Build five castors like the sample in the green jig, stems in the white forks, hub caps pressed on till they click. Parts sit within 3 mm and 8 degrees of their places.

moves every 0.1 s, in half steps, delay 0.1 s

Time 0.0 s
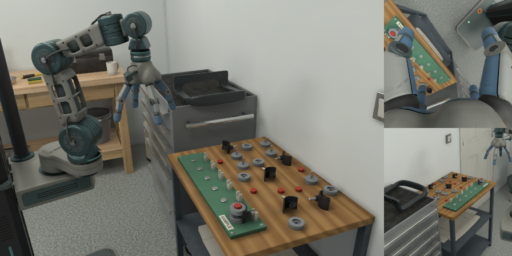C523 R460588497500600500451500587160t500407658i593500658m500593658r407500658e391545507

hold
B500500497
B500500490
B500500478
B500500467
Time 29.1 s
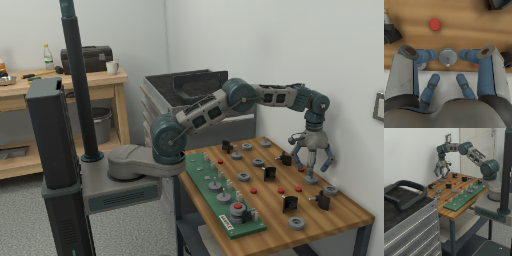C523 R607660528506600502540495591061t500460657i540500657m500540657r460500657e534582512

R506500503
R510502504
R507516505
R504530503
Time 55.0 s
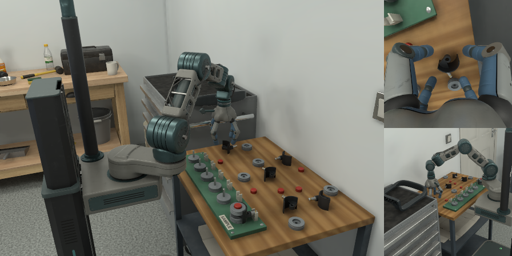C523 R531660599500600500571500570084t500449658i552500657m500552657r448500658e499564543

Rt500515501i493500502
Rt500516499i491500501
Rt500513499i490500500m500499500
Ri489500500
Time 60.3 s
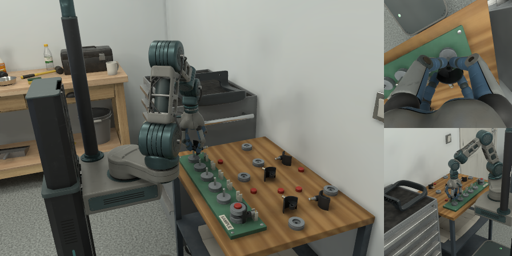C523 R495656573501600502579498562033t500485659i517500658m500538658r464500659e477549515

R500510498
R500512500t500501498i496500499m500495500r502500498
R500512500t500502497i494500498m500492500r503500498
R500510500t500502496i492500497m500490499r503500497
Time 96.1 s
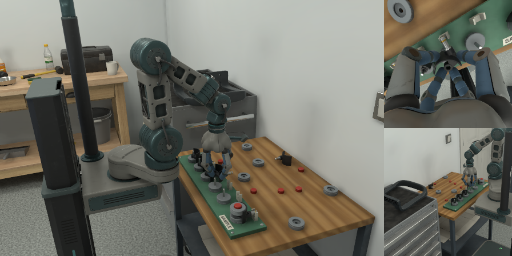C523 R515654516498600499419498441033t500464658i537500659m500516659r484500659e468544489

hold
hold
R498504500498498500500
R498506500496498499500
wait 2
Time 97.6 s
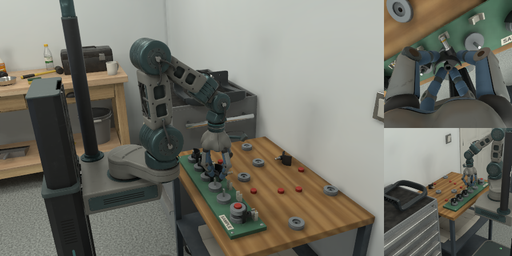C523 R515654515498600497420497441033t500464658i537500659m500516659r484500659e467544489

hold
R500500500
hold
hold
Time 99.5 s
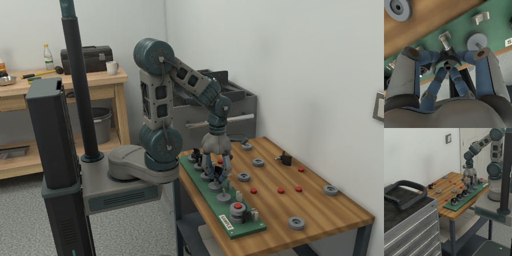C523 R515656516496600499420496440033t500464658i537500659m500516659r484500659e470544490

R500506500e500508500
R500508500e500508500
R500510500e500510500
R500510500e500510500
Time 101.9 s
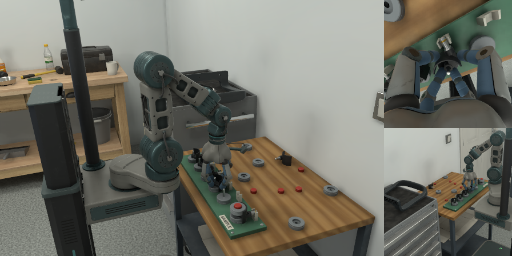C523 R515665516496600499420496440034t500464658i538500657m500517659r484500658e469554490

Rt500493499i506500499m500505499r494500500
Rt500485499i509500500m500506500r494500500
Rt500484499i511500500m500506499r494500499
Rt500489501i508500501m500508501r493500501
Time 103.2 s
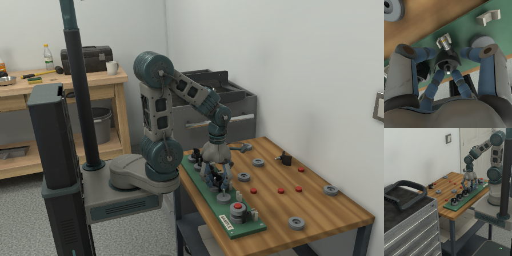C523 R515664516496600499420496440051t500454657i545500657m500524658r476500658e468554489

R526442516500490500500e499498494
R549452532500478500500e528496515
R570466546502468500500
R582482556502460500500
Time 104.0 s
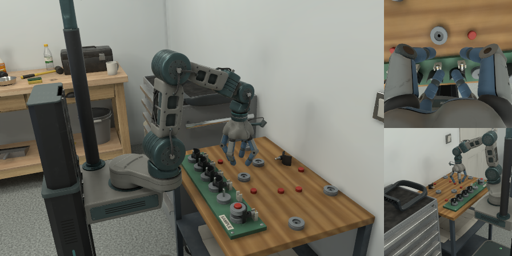C523 R538650531496600499451497413051t500454657i545500657m500524658r476500657e483555500

R584504554503444496500
R584506554503444496500
R584506554501444496500
R584504554501444496500
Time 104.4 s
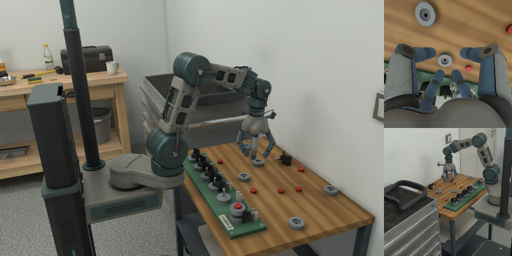C523 R554650541497600500484499401051t500454657i545500657m500524658r476500657e498559510

R584504556503446496500
R586508557503448496500
R586510557501452496500
R582514554500458498500
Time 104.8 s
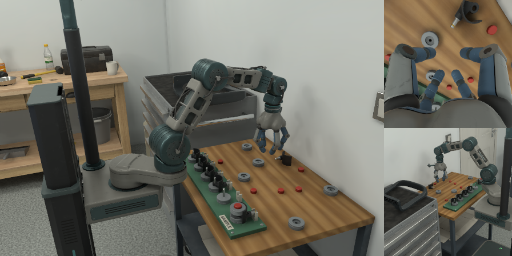C523 R574652553499600500529500404051t500454657i545500657m500524658r476500657e513568522

R573518548500466498500e557564548
R553524533501478496500
R531524519501488496500
R515514508
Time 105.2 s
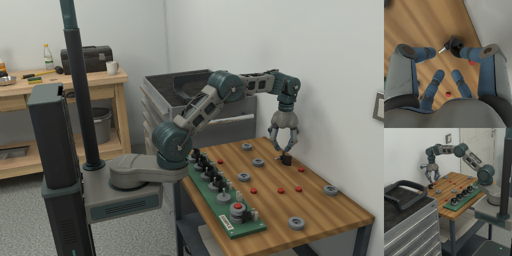C523 R589655563499600500552500415051t500454657i545500657m500524658r476500657e525580532

R506506503
hold
hold
hold
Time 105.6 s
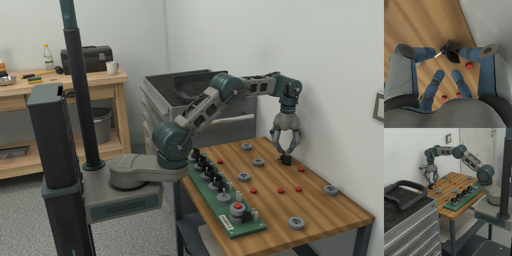C523 R591657564500600500554500416051t500454657i545500657m500524658r476500657e527582533

Rt500511500i494500502m500507499r506500500
hold
Ri494500502m500508500r507500500
Ri494500502m500506501r505500500
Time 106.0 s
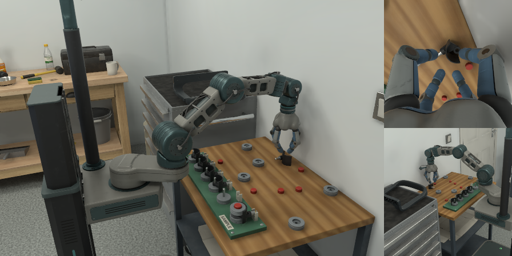C523 R591657564500600500554500416047t500462658i542500659m500528657r480500658e527582533

Ri494500502r503500500
Ri494500501m500503500
Ri491500500
Ri490500499
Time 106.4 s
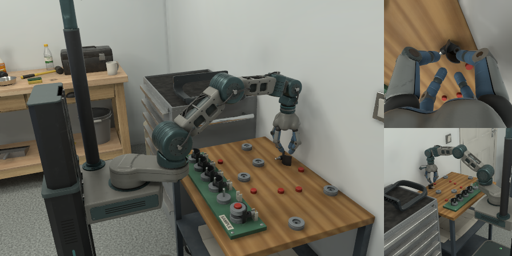C523 R591657564500600500554500416049t500465657i535500661m500534658r484500658e526582533

Ri490500499
Ri489500498
Ri489500498
hold
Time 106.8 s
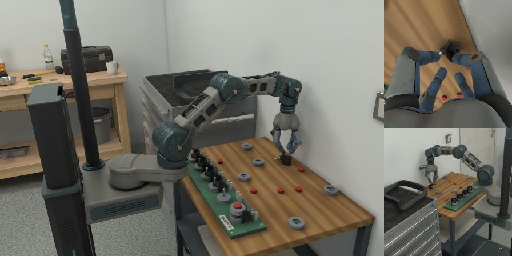C523 R591657564500600500554500416050t500465657i526500660m500535657r484500658e526582533

hold
R502510500i498500499
R506522501
R506528503
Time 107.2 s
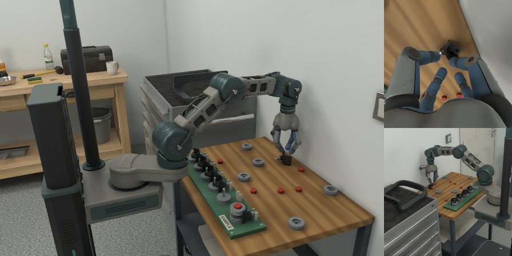C523 R591658564500600500554500416050t500465657i516500658m500535657r484500658e527582533

R502530502
R500528500
R500522498502500500500
R500512500
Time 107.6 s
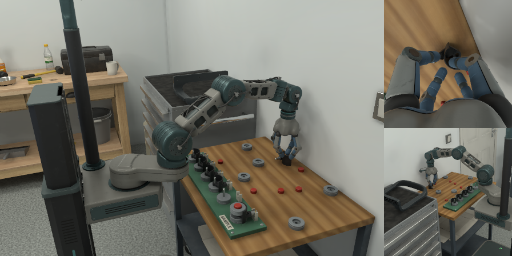C523 R592664565500600500554500416050t500465657i516500657m500535657r484500658e528585534

hold
hold
R500500500
hold
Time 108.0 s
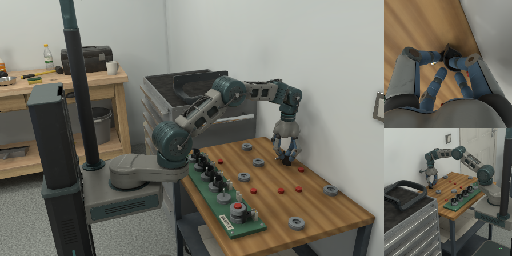C523 R592666565500600500554500416050t500465657i516500657m500535657r484500658e528585534

Rt500513500i491500498m500494501r509500498
hold
Ri491500497m500493501r509500497
Ri494500498m500491500r505500498
Rt500504499i491500496r508500496
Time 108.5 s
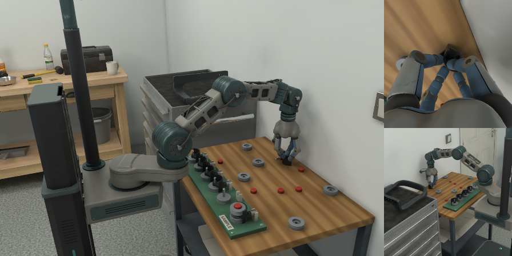C523 R592666565500600501554500416034t500476658i510500656m500530658r490500656e528585533

Rt500505499i489500495m500493499r511500495
Rt500507498i488500494m500491497r512500494
Rt500508498i487500493m500489496r512500494
Rt500508497i486500492m500487495r514500492
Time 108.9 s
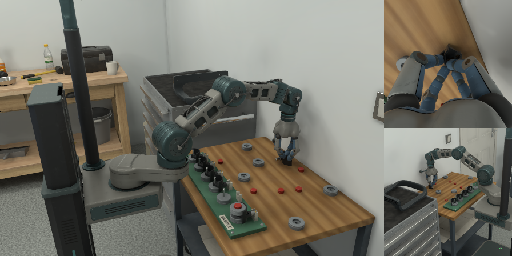C523 R592666565500600501554500416029t500477658i509500657m500525659r492500656e528585533

Rt500508496m500487495
hold
hold
R498482500t500500499i495500497m500500499r502500498
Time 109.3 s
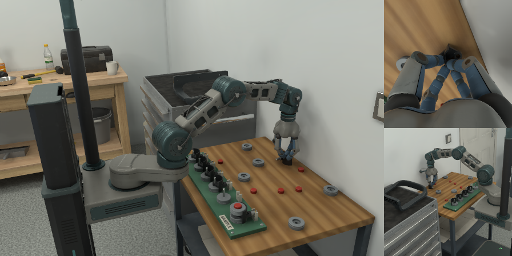C523 R592666565500600501554501416025t500478658i509500657m500522658r493500656e528585533

R495460495498496500500i491500495m500501499r504500497
R483444481498484500500i488500493m500501498r505500496
R465444466500468500500t500502500i486500492r507500495
R451454450500450500500t500503500i486500492m500498498r509500494
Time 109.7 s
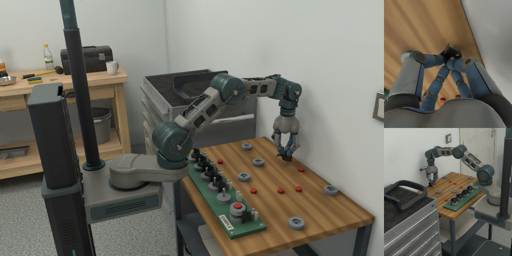C523 R590659563500600500558500419028t500477657i510500657m500523658r492500656e526581532

R443466440498436500500t500505500i486500492m500497499r511500493
R441480440498428500500e447460439
R443488442498424502500
R444492444498422502500
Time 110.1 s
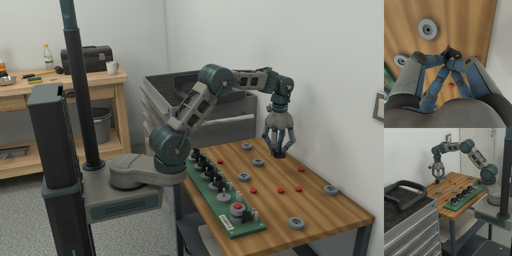C523 R579651552502600499587498450027t500478659i509500657m500523657r492500655e515571520

R446494449498422502500
R448496449498422502500
R450496447498422502500
R451496450498422502500
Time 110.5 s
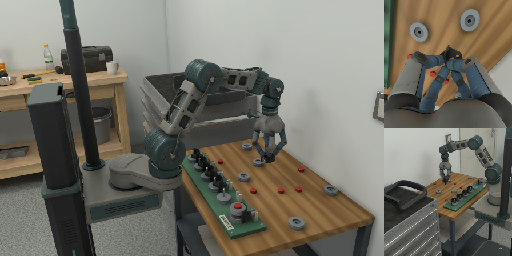C523 R568650540502600499600498505026t500478659i509500657m500523657r492500655e504564510

R449496451496422501500
R449496451496420501500
R450496449496420501500
R451496450496422501500
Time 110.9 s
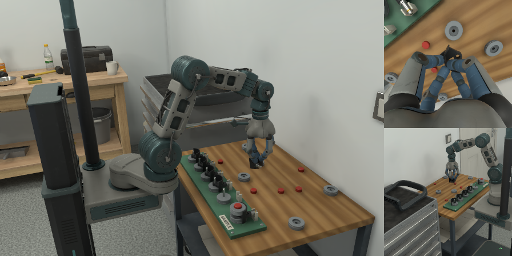C523 R557650530503600498580499559026t500478659i509500657m500523657r492500655e494560501

R450496449495422503500
R448496449495422503500
R446496445496422501500
R445498442496424501500
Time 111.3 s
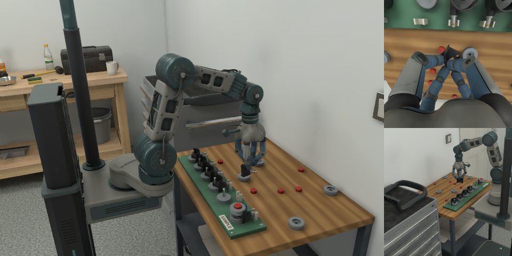C523 R546649519504600497535501594026t500478659i509500657m500523657r492500655e483556493

R443500442495426503500
R443504442495432503500
R444508444495440503500
R458514459498456502500
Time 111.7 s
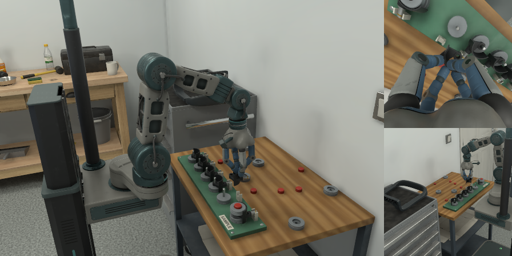C523 R534649506505600496482504598026t500478659i509500657m500523657r492500655e470554485

R474518473498474502500
R488512488500488502500
hold
hold
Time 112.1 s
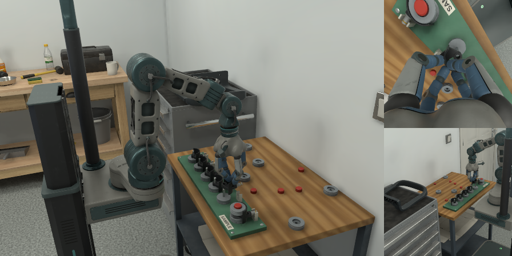C523 R528652500505600496460505592026t500478659i509500657m500523657r492500655e464554482

hold
R500502500498500500500
R500506500493500505500
R502508502489502508500
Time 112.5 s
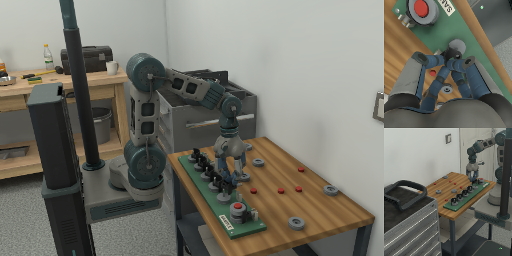C523 R528652500504600496460506591026t500478659i509500657m500523657r492500655e464554482

R504510503489502508500
R502512500
R500512500
R500512500
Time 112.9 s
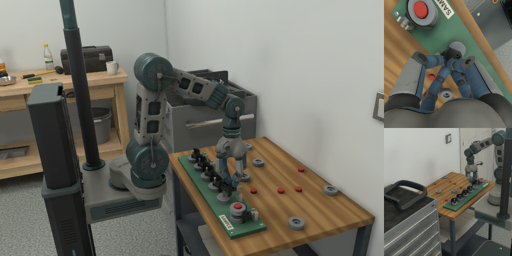C523 R528655500500599490460509591026t500478659i509500657m500523657r492500655e469554485

R500510500
R500510500
R498512500
R500512500
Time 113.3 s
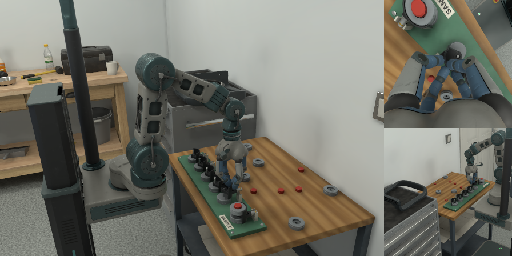C523 R528657500500599490461509591026t500478659i509500657m500523657r492500655e470554485

R500512500
R500510500
R500510500
R500512500
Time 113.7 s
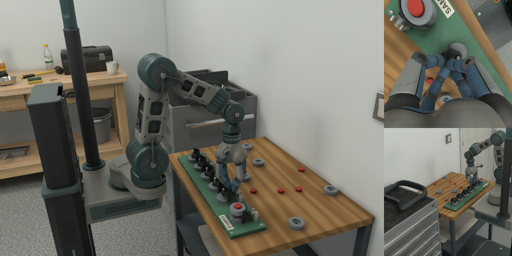C523 R528660500500599490460510591026t500478659i509500657m500523657r492500655e472554486

Re499508496
R500504500
R498500500
hold
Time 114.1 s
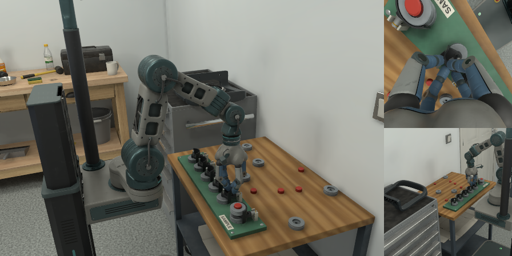C523 R528661500500599490460510591026t500478659i509500657m500523657r492500655e472556486

hold
hold
Rt500488499i503500500m500507499r493500500
Rt500491497i505500500m500506499
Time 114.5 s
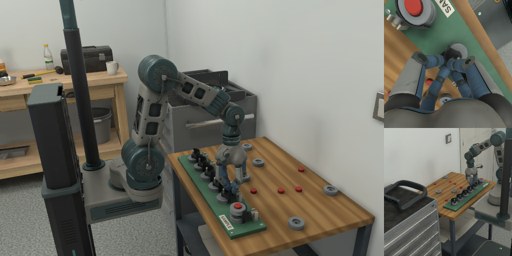C523 R528661500500599490460510591027t500478659i509500657m500523657r492500655e472556486

Rt500491497i507500500m500506499
Rt500489499i505500500m500508500r492500501
Rt500493502i501500501m500506501r496500502
Rt500496502i497500501r498500501
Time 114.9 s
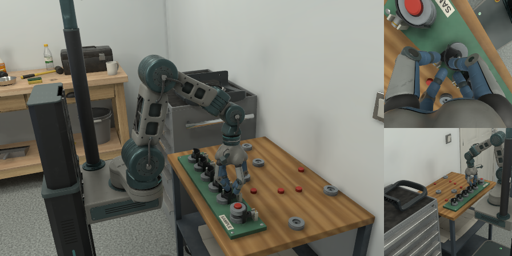C523 R528661500500599490460510591048t500464656i515500656m500531656r484500655e472556486

Rt500501502i494500500r501500501
Ri494500500
Rt500502500i498500500
Ri501500500
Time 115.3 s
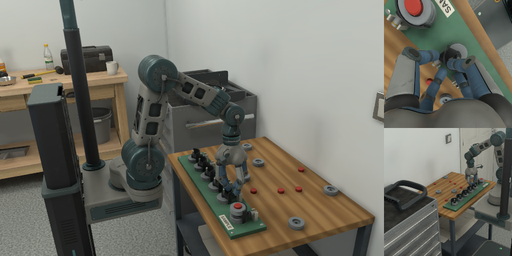C523 R528661500500599490460510591052t500463659i510500657m500534657r484500657e472556486

Ri502500500
Ri503500500
Ri501500500
R500494500
R500484500
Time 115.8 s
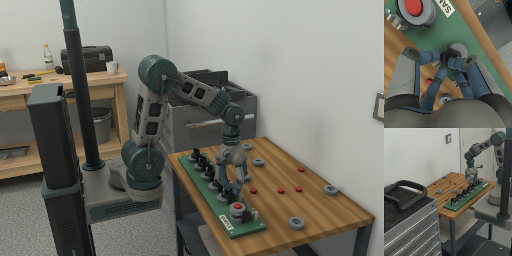C523 R528661500500599490460509591051t500464658i512500657m500534657r484500657e472556486

R500478500r500500501
R500476500t500501500
R500482500
Rt500501499
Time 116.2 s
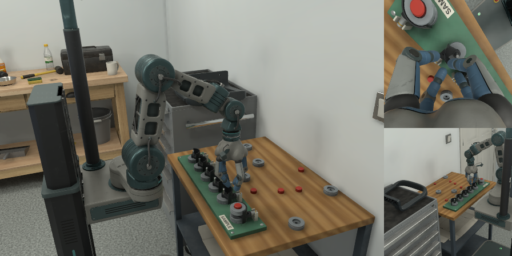C523 R528656500500599490460509591050t500465658i512500657m500534657r484500657e470555485

hold
Rm500501501
hold
R502498498i514500501m500500501r485500500
R510488491500502500500t500489500i532500500m500511500r470500500
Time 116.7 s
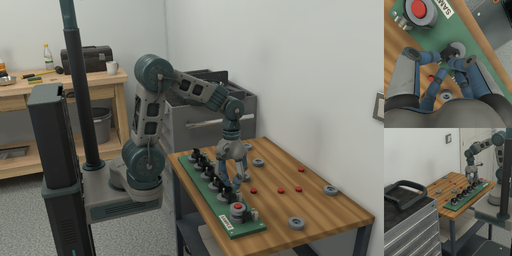C523 R528656500500599490460509591051t500465657i512500657m500535658r484500658e470555485

R522476479500504500500t500482501i535500501m500518500r465500500
R541476458502510498500t500484500i530500499
R560486441504514499500
R572496429506520499500
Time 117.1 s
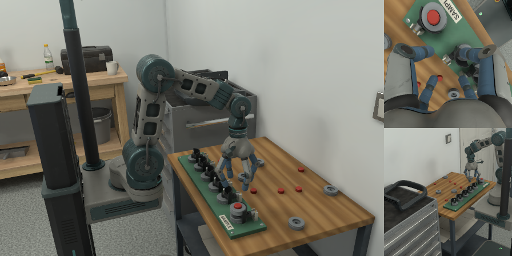C523 R534652494500600491465509593082t500449658i548500658m500550658r450500658e471555484

R577502423507522497500t500499500i503500500
R578506421505524497500
R578510421505524497500
R579516424505524497500
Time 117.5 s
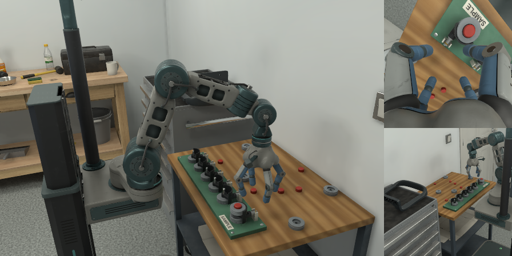C523 R550652478499600496481504598086t500447657i553500657m500553658r447500658e482559480

R577522425504522499500
R570532432504520499500
R560542443502514498500
R541544462503508496500
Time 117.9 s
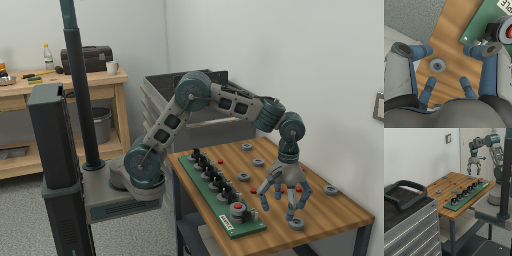C523 R565658462499600500496500600086t500447658i553500657m500553658r447500658e498566475

R521538483500504498500
R507522495
hold
hold
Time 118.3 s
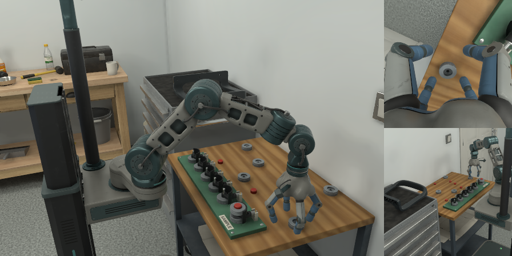C523 R570664458499600500499500600086t500447658i553500657m500553658r447500658e505572472

hold
hold
R500512500
R498524500
